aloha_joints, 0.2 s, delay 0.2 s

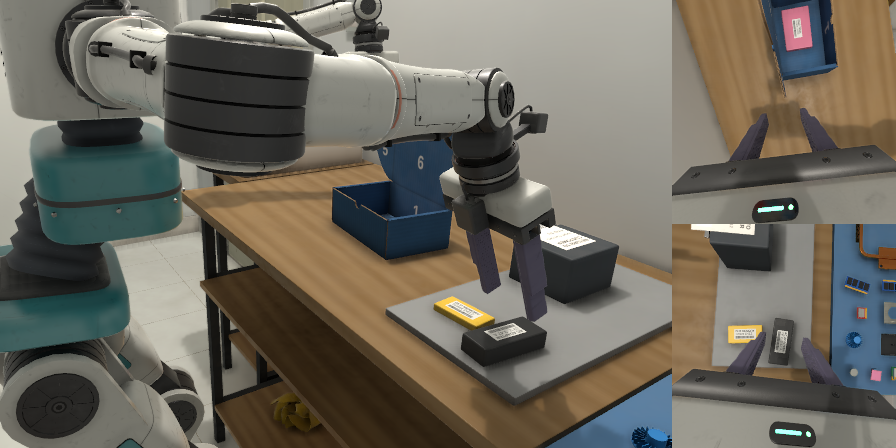R joints 92 87 -97 112 -102 65 27, 459 -438 874, 37 1 -93, 2 -100 0, 67. L joints 85 21 -60 46 77 -102 -67, 624 197 956, 0 -20 -98, -100 1 -1, 60. Torso joints 320. Base. Camera -17 -884 1189, 43 83 -35, 89 -45 3
[1.488, 0.364, -1.044, 0.809, 1.352, -1.785, -1.170, 0.47, 1.599, 1.523, -1.698, 1.962, -1.776, 1.133, 0.468, 0.52, 0.320, 0.000, 0.000, 0.000]

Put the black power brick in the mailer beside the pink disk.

[1.488, 0.365, -1.044, 0.810, 1.352, -1.785, -1.169, 0.47, 1.507, 1.495, -1.748, 1.944, -1.858, 1.010, 0.525, 0.52, 0.320, 0.000, 0.000, 0.000]
